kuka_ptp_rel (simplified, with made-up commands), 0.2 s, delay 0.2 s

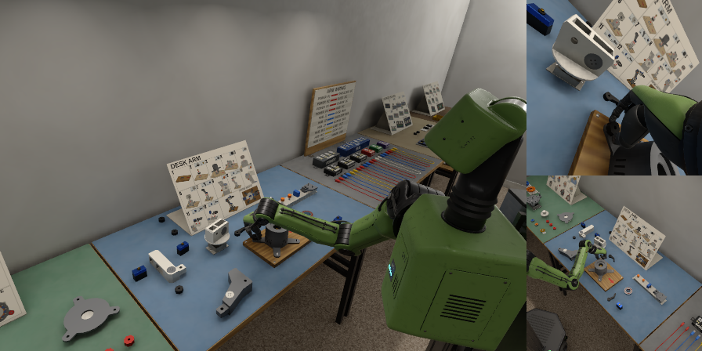R joints 13 34 94 -87 38, 499 -461 39, -15 -16 -97, 71 -70 1, 6, tips 2 32 123, 20 61 125, 7 44 69, -10 42 61. Torso joints 700. Base. Camera 323 517 826, 14 -88 -46, -98 -19 6

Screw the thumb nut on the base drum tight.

PTP_REL {A1 0.18, A2 -0.10, A3 -0.23, A4 0.02, A5 -0.16}
GRIP(14.0)
SET_thumb({thumb_x -1.1, thumb_y -10.8, thumb_z 1.9})
SET_index({index_x -1.3, index_y 10.6, index_z 1.9})
